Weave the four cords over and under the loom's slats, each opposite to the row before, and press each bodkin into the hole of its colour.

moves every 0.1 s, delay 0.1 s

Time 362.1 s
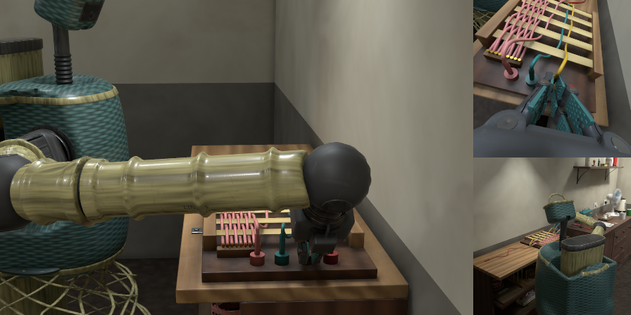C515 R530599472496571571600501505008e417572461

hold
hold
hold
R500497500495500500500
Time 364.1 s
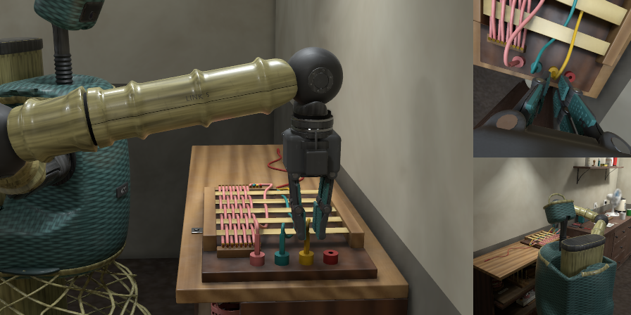C515 R530590473500600500600500505013e412554464

hold
hold
R500503501e501504499
R500507500e501506498
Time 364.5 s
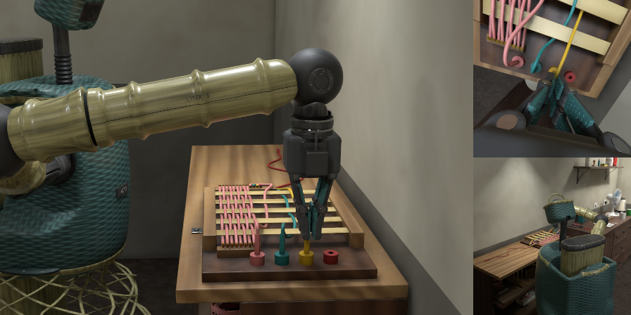C515 R530590473500600500600500505004e412554464

R500510499
R500512499
R500514499
R500516498
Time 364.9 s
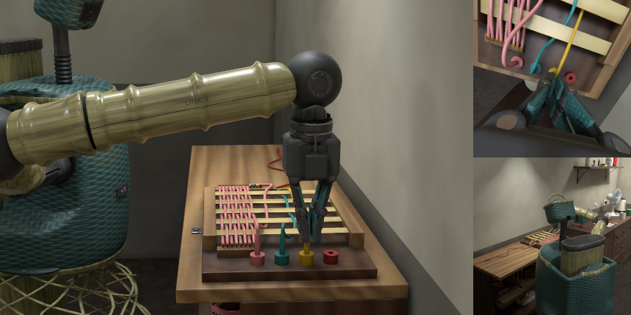C515 R530591473501600501600499505004e412556464

hold
R501516498
hold
hold
R500506499
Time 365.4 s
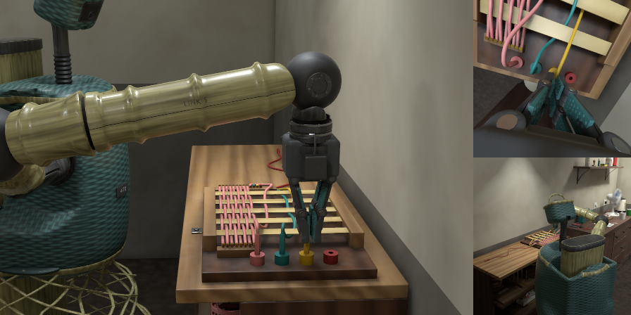C515 R530592473501600501600499505004e412556464

R500497500
R500497501
hold
hold
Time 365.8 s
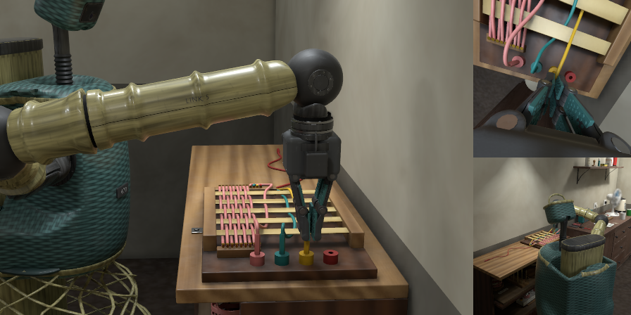C515 R530591473500600501600500505004e412555464

hold
R500500501500500501518
hold
hold
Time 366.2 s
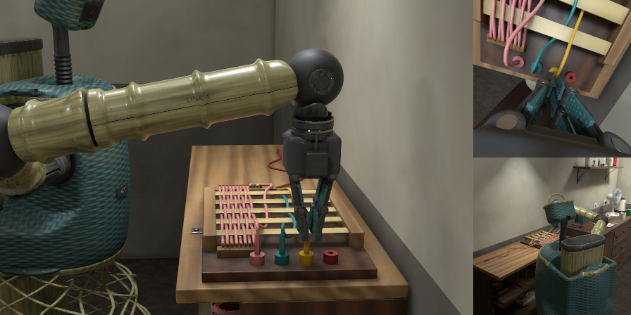C515 R530591473499600500600501505015e412554464

hold
R500496499
R501490496
R500482494501500500500e502499501
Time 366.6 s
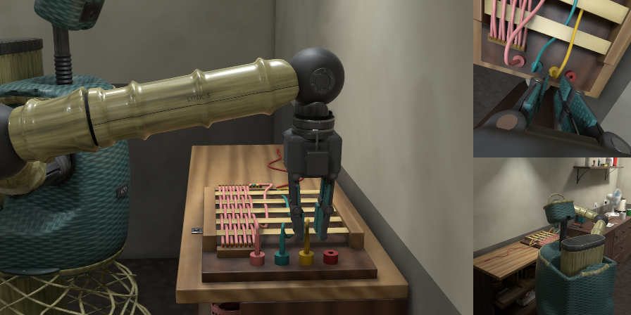C515 R530590472499600500600501505022e413554465

R500474493503500500500
R501473503504504500500
R503477522503510500500
R504484538502516500500
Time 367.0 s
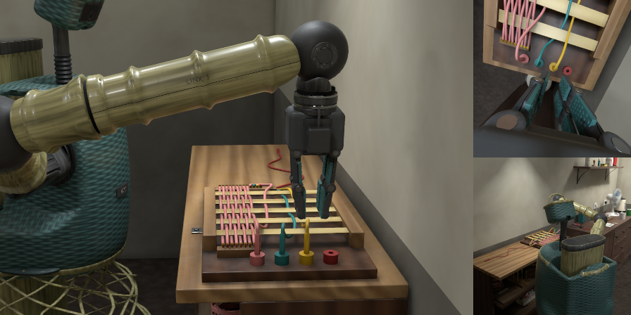C515 R531579472500600505600500500022e414552466

R504490547502520500500e504492505
R505494550502522500500e505492505
R506497552501523500500e506488507
R505497554501523500500e507487508
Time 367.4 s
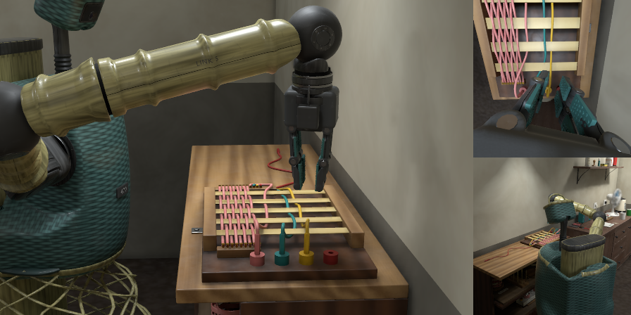C515 R533575492502600507595500470022e416547468

R505498555501524500500e509487509
R505498556501525500500e510485511
R505499558501526500500e512483513
R505499559501527500500e514481515
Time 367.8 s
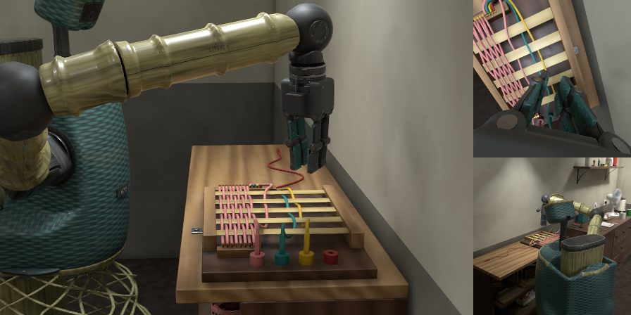C515 R535575517505600506577500437022e420541473

R505499559501527500500e515479518
R504499559500527500500e516477521
R504499561500528500500e518475524
R503499562501529500500e519473527
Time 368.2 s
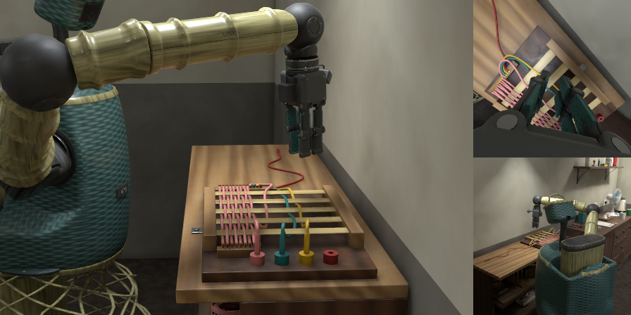C515 R536574543507600503545500411022e427531481

R502501562501529500500e519473531
R502501563500529500500e520472535
R502501564500530500500e521471539
R501502565501531500500e519470543
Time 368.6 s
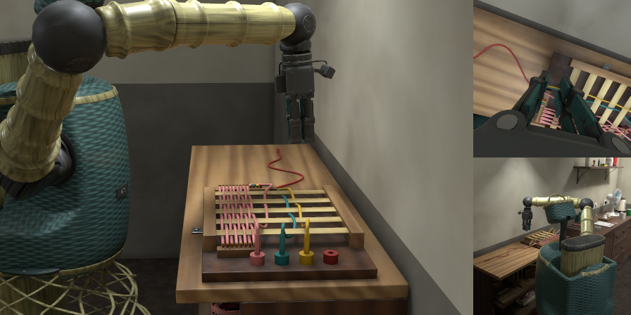C515 R537575571508600500501499400022e436519495

R499504564501531500500e518471546
R499504563500530500500e518472550
R498504564500530500500e517473553
R498506564501530500500e515475555
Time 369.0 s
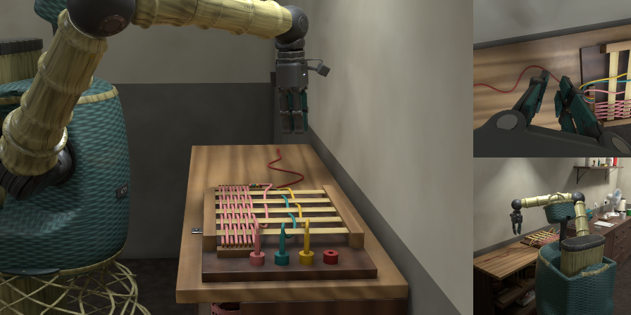C515 R536576599507600496456499410022e444505517

R497508563501530500500e514477558
R497508562500530500500e512481559
R496509561500529500500e511484559
R495512559501528500500e509487559
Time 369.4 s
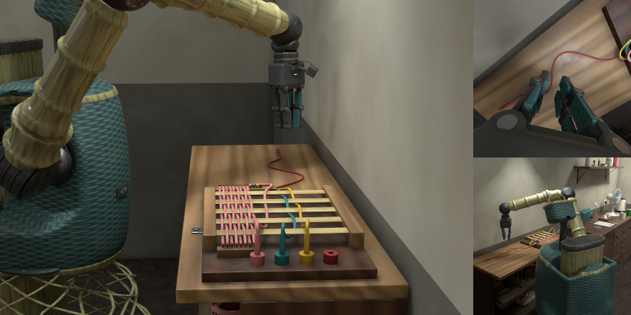C515 R535580627505600492420499440022e450495543

R496514557501528499500e508491558
R496516554500526499500e507495556
R496519551501525500500e507498554
R496519544501522500500e506500547
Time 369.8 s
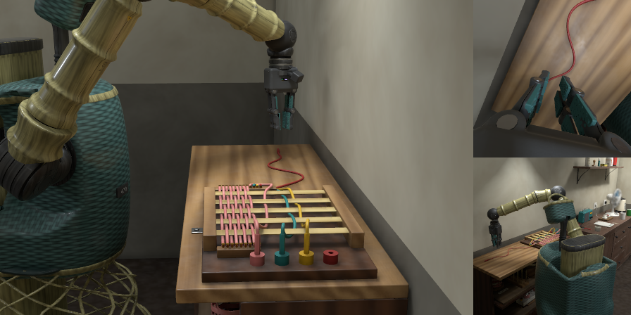C515 R533587652502600491403500477022e454491570

R497517534501517500500e505502536
R498514524501512500500e503502525
R499510515501508500500e502502516
R499505508500504499500e501501508
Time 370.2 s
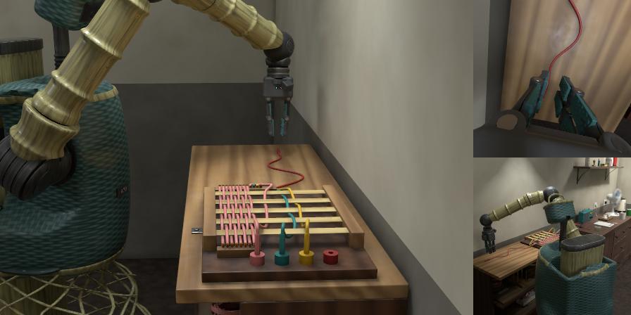C515 R531594665500600491400500501022e456491588

R499502503500502499500e500501502
hold
hold
hold
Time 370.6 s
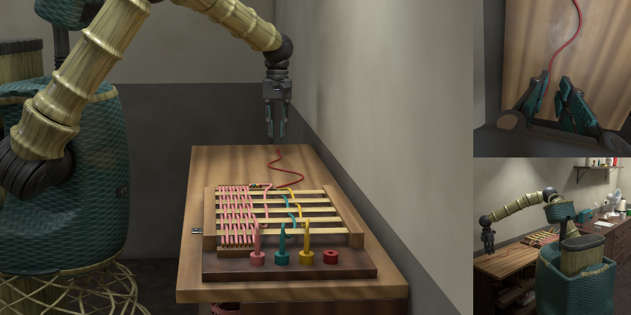C515 R531595667500600491400500504022e456492590

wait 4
R500500499
hold
hold
hold
R501506497497499501497
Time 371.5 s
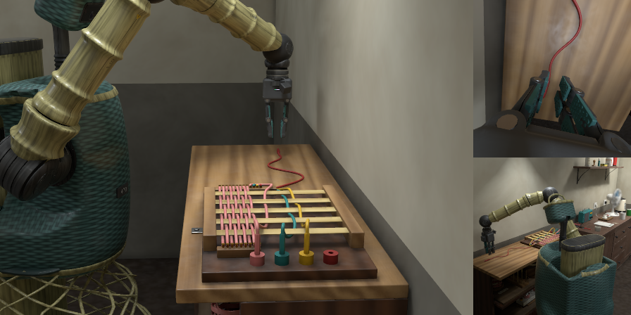C515 R531595667500600491400500504022e456491589

R502514493495499501500
R503522490493500500500
R503525488492500500500
R501522492e507506511
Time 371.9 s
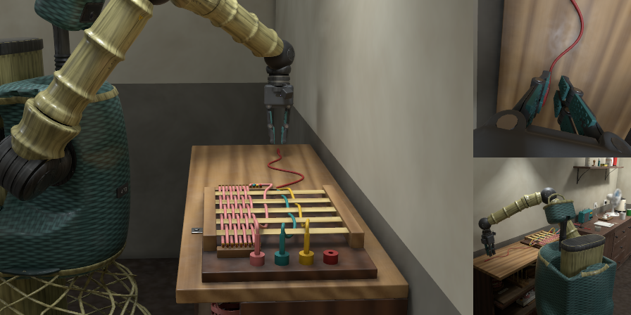C515 R532600664499599485400500503019e457493593

R501516496497500500500e506505504
R500508498e503502503
hold
hold
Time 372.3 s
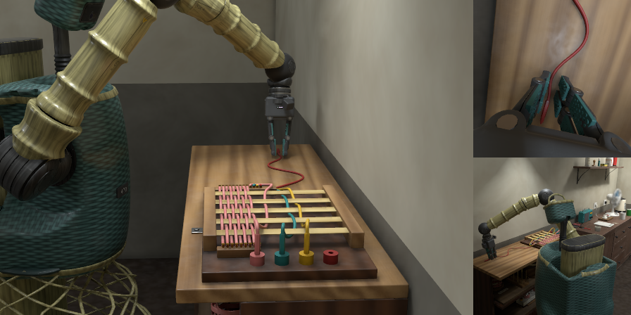C515 R533607661499598479400500503019e459494597

hold
hold
R500502500500500500490
R500502500500500500490
R500502500500500500491
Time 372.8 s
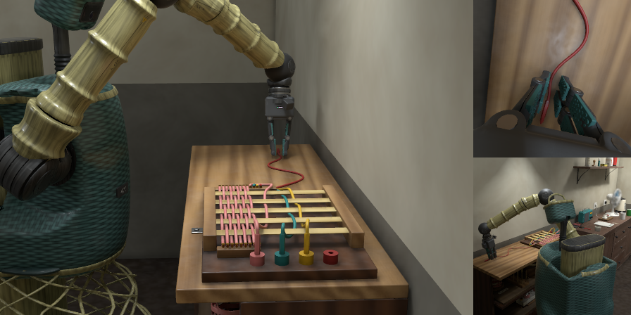C515 R533607661500598479400500503019e459494597

R500501500500500500491
hold
hold
hold
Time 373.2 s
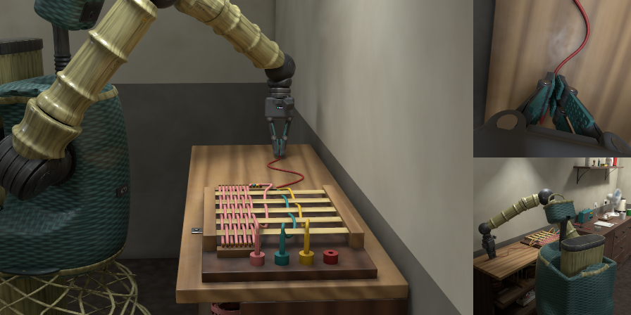C515 R533607661499598480400500503004e459494596

hold
R500496501
R500487500
R500484500
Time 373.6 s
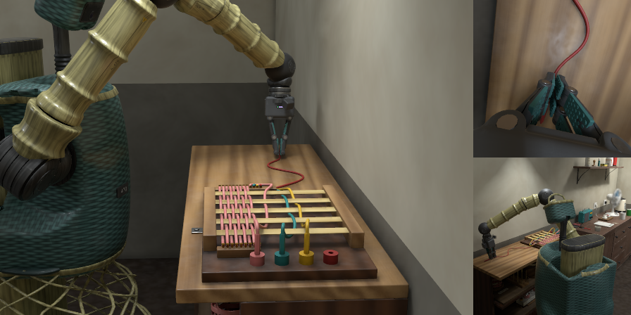C515 R533606661499598479400500503004e459494597

hold
hold
hold
R500499500
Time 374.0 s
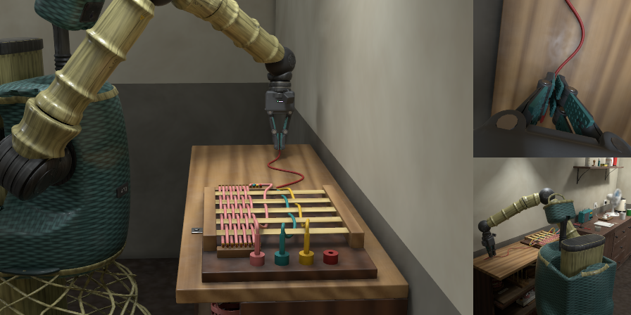C515 R533603661499598479400500503004e457493596

hold
hold
R499499500500498500500
R495492497499491500500
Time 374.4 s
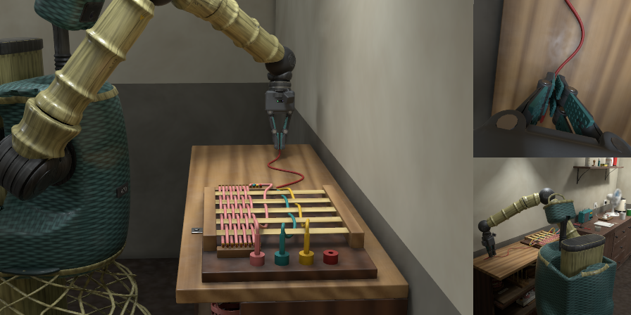C515 R533603661500598479400500503004e457493596

R490483492499483500500e492492481
R486477486499474500500e488490468
R485476480499468500500e485489460
R485478476498465500500e485491455
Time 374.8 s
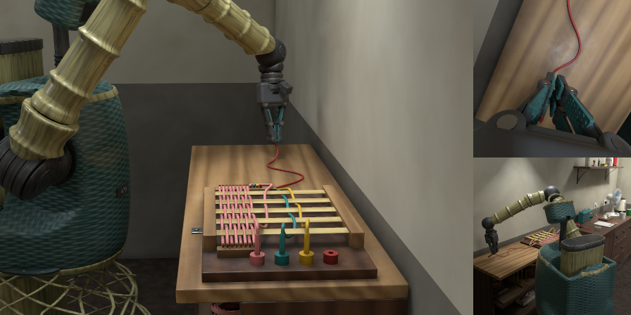C515 R528595657507598479404500472004e454490588

R486482473498465499500e487494450
R488487470498465499500e488498446
R488490468499465499500e489503442
R488493467499465499500e489508438
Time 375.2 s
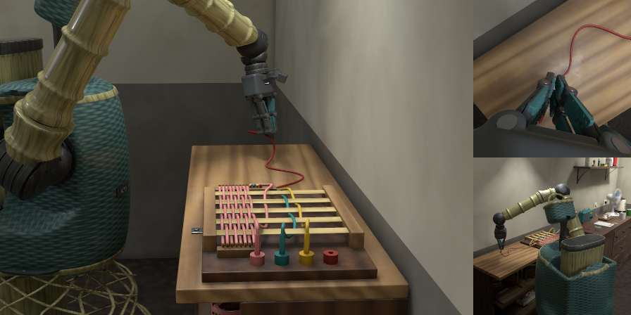C515 R522588644519597483433500426004e448487566

R489494465499465499500e489513436
R490497463499465499500e489519434
R490498463499465499500e489525432
R491499463499465498500e489530432
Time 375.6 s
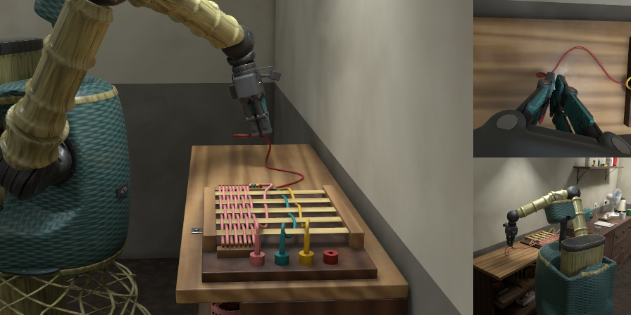C515 R517586628527596495482500402004e443492537

R494499464500464498500e489535434
R497500465500464499500e490540438
R500500466500465499500e492544444
R504500467500465499500e494546450
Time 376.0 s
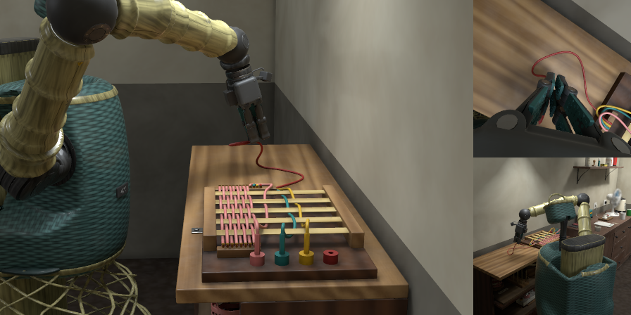C515 R515586612528595511536500407004e438508508

R508500467501464499500e496546456
R513501468501464499500e500545464
R518502470501464499500e505543472
R523503470501464499500e511540481
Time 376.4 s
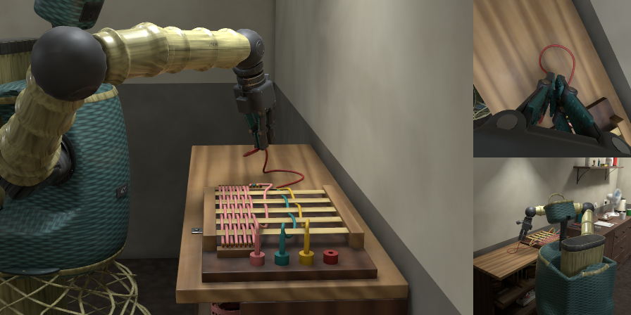C515 R520586598519595526579500439004e436528488

R527504469501465499500e514536487
R529507467502466499500e516536490
R527509466503468498500e514535491
R521512469504478498500
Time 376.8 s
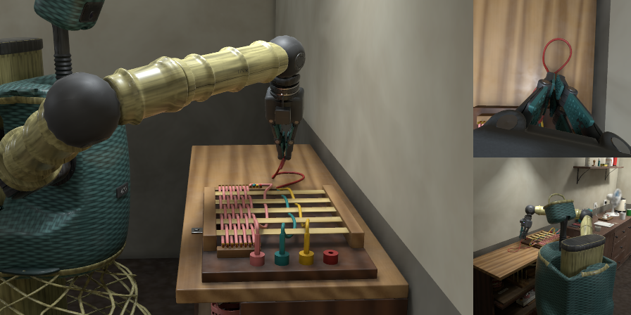C515 R532588584504593535599501488004e442546481

R514513475505488499500
R507510484504494500500
R503507491502498500500
R501503496
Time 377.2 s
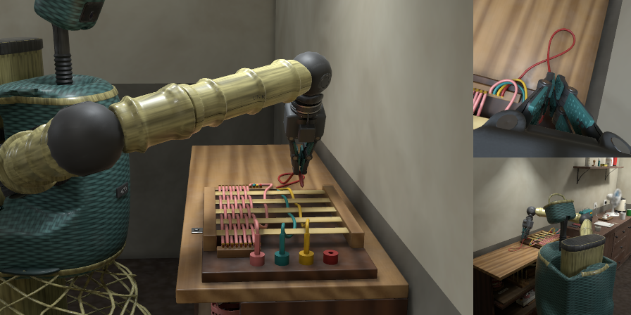C515 R537593574497591542600500505004e444556478

hold
R500500501
hold
hold
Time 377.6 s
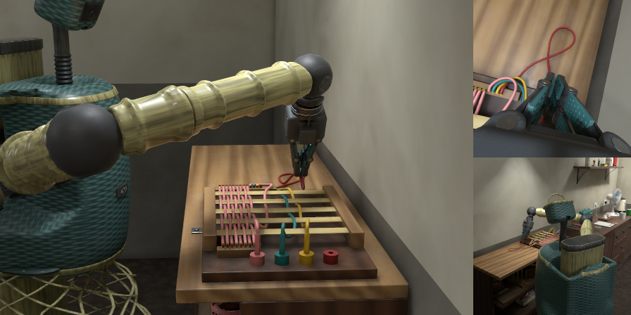C515 R537594573498591542600500505004e443557477

hold
hold
R500499500504500500500
R500498498509500500500
R500499497510499500500
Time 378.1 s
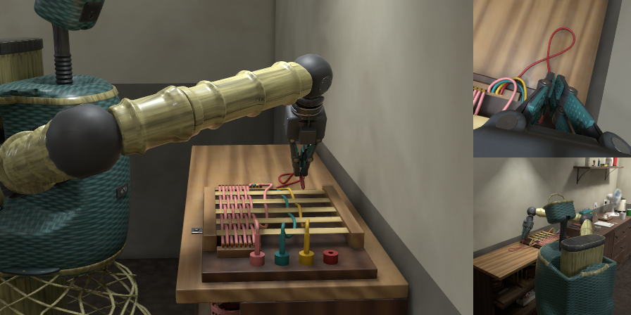C515 R537594573498590544600500505004e443557476

R501499497510499500500
R500498498510500501500
R500497497510500501500
R500497496510500500500
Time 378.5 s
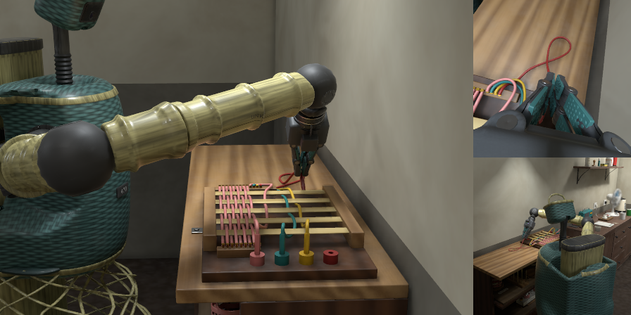C515 R538593572497582557600500506004e440563473

R500499496510500501500e494519492
R500499493513500501500
R501500490515500501500
R501501488511500500500
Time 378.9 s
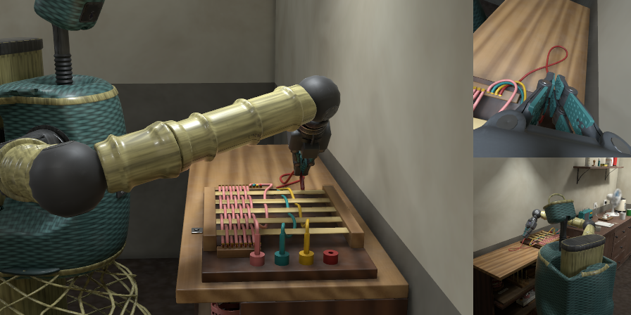C515 R538592570496571570600500506004e437571469

R500503487503500500500
R500504489495500500500
R501505492489500500500
R501506493486500499500
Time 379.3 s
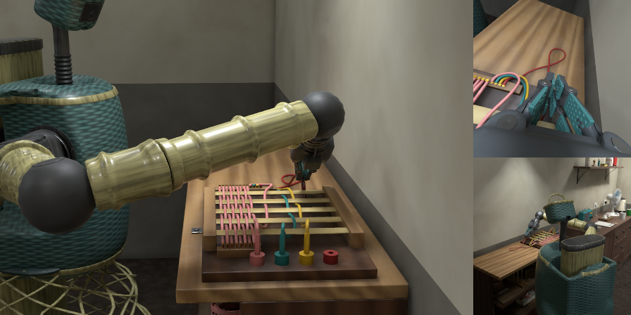C515 R538594564496566575600500506004e435575467

R500508492485500499500
R500509493484500499500e505485506
R500508494484500499500e505486506
R500505497489500500500
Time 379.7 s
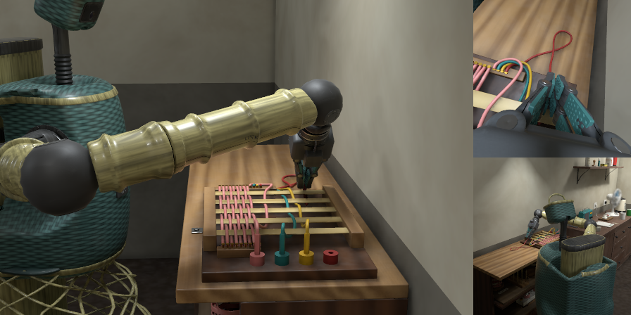C515 R538597560497581559600500506004e436568469

hold
hold
hold
hold
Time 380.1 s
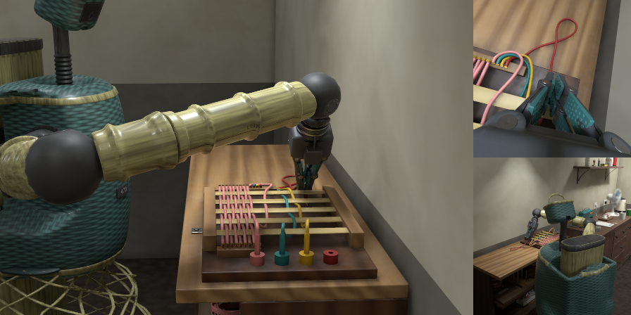C515 R538598559497586550600500506004e437565471

hold
hold
hold
R500500500500500500512
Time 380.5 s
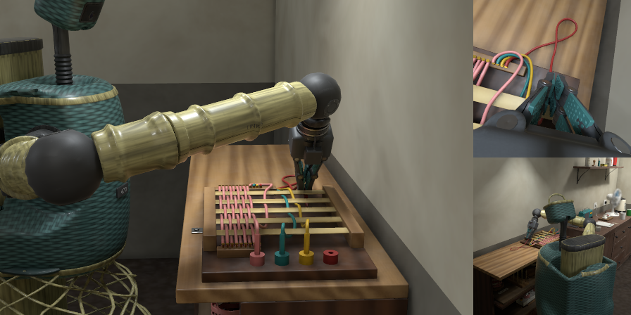C515 R538598559497586551600500506004e437565471

hold
hold
hold
R500494499
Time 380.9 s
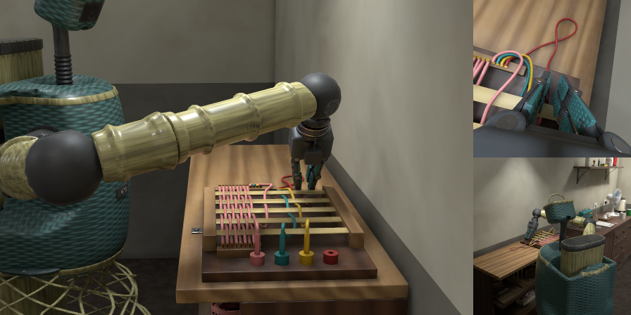C515 R538598559497586551600500506016e437566471

R499485495501501500500
R499484483502501500500
R500492466
R501499467502500500500e489507493
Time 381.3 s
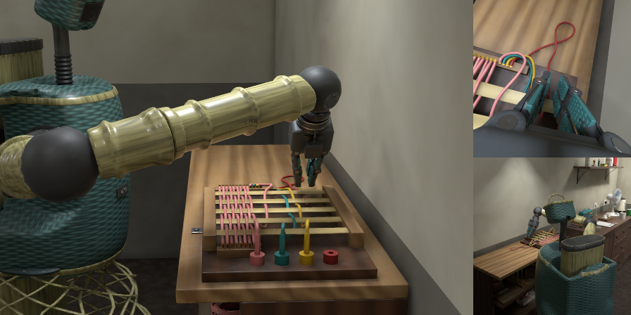C515 R538594556497585552600500505016e435564470

R501500484e495507496
Re500503499
R500499502499500500500
hold
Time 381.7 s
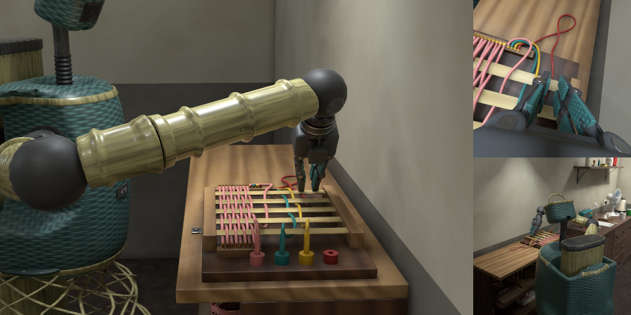C515 R539593547497584554600500505017e432567468

hold
hold
hold
hold
R500507497
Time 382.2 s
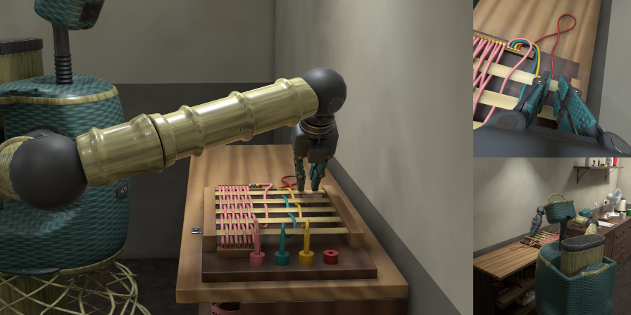C515 R538593547497585553600500505016e432566468

R499513495499500500500
R499513496
R500510499
R500506501504500500500
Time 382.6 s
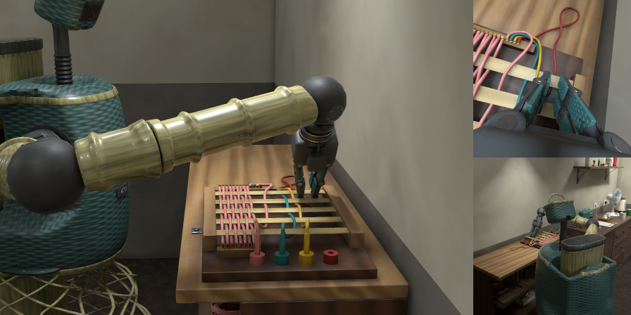C515 R538598545497585552600500505016e431568467

R500503501509500500500
R500501501512500500500
R500501503513500501500
R500504506510500501500
